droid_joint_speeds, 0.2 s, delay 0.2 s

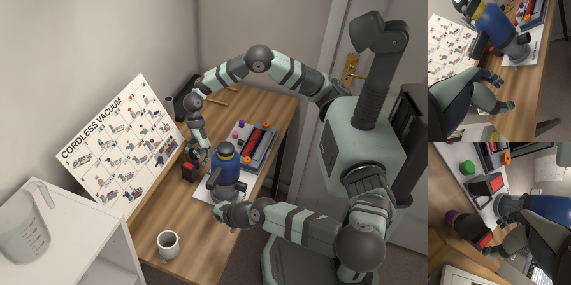R joints 124 4 -6 76 -55 -45 -125, 553 -120 106, 47 29 -84, -79 55 -26, 57, tips 13 5 104, 20 74 105, 5 74 105, -8 34 55. L joints 144 51 32 120 26 -18 -79, 446 181 142, -1 1 -100, -50 87 1, 42, tips 12 -12 104, 20 -66 105, 5 -66 105, -9 -34 56. Torso joints 612. Base. Camera 489 776 1092, -1 -70 -71, -100 1 0

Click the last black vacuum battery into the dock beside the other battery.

[-0.25, -0.04, 0.07, -0.27, 0.08, 0.02, 0.01, 0.29, 0.000, 0.000, 0.000, 0.000, 0.000, 0.000, 0.000, 0.000, 0.000, 0.000, 0.000, 0.000, 0.01, 0.00, 0.00, 0.01, 0.00, 0.00, 0.00, 0.48, 0.000, 0.000, 0.000, 0.000, 0.000, 0.000, 0.000, 0.000, 0.000, 0.000, 0.000, 0.000, 0.000, 0.000, 0.000, 0.00]
